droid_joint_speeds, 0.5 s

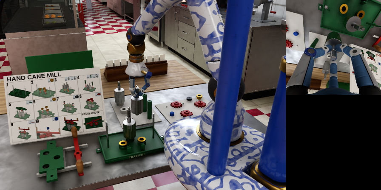R joints -26 17 -14 118 5 45 -50, 437 97 199, 1 0 -100, 50 87 0, 9, tips 0 -12 146, 11 6 146, -11 7 147. Torso joints 581. Base. Camera -417 630 689, 75 -49 -44, -55 -83 -1

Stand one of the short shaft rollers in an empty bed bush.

[-0.29, -0.38, 0.13, 0.45, -0.14, -0.09, 0.50, 0.88, 0.000, 0.000, 0.000, 0.000, 0.000, 0.000, 0.000, 0.000, 0.000, 0.000, 0.000, 0.000, 0.000]
